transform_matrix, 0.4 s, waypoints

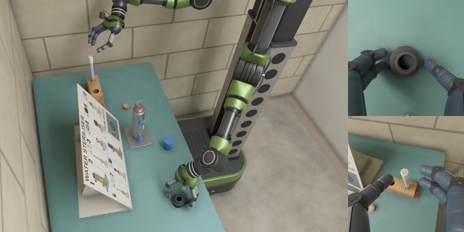R 612 -120 264, 70 33 -63, 42 -91 0, 40, tips 0 -29 145, 12 28 146, -12 28 146. L 389 522 22, 23 32 -92, 80 -60 0, 58, tips 0 38 145, 12 -37 147, -12 -37 146. Camera 675 982 1174, -25 -58 -78, -96 25 12
right matrix: 0.576 0.420 0.701 0.612 0.264 -0.907 0.326 -0.120 0.774 -0.003 -0.634 0.264; gripper: 0.040; thumb: 0.000 -0.029 0.145; index: 0.012 0.028 0.146; middle: -0.012 0.028 0.146
left matrix: 0.553 0.800 0.234 0.389 0.734 -0.600 0.317 0.522 0.394 -0.004 -0.919 0.022; gripper: 0.058; thumb: 0.000 0.038 0.145; index: 0.012 -0.037 0.147; middle: -0.012 -0.037 0.146

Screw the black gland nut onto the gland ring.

right matrix: 0.578 0.419 0.700 0.612 0.264 -0.908 0.326 -0.120 0.772 -0.004 -0.635 0.264; index: 0.012 0.029 0.146
left matrix: 0.553 0.800 0.233 0.389 0.734 -0.600 0.317 0.522 0.394 -0.004 -0.919 0.022; gripper: 0.042; thumb: 0.000 0.029 0.145; index: 0.012 -0.029 0.147; middle: -0.012 -0.029 0.147
